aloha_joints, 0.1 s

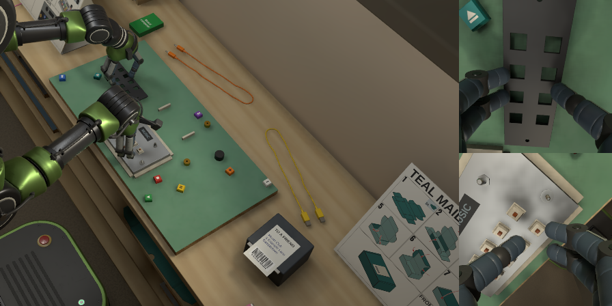R joints -17 -16 104 21 -54 145, 386 -93 76, -2 -1 -100, -71 -71 2, 18, tips 0 -18 146, 12 17 147, -12 17 147. L joints -11 -1 84 -11 -44 -164, 513 150 46, 0 0 -100, 100 0 0, 37, tips 0 23 146, 12 -32 147, -12 -31 147. Torso joints 804. Base. Camera -6 -851 1215, 42 42 -80, 80 -60 10
[-0.195, -0.014, 1.458, -0.184, -0.764, -2.855, 0.30, 0.000, 0.023, 0.146, 0.012, -0.032, 0.147, -0.012, -0.031, 0.147, -0.301, -0.285, 1.807, 0.373, -0.938, 2.528, 0.15, 0.000, -0.018, 0.146, 0.012, 0.017, 0.147, -0.012, 0.017, 0.147, 0.804, 0.000, 0.000, 0.000]

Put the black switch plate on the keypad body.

[-0.195, -0.016, 1.466, -0.183, -0.770, -2.857, 0.18, 0.000, 0.014, 0.142, 0.012, -0.024, 0.145, -0.012, -0.024, 0.145, -0.301, -0.285, 1.807, 0.373, -0.938, 2.528, 0.15, 0.000, -0.018, 0.146, 0.012, 0.018, 0.147, -0.012, 0.018, 0.147, 0.804, 0.000, 0.000, 0.000]
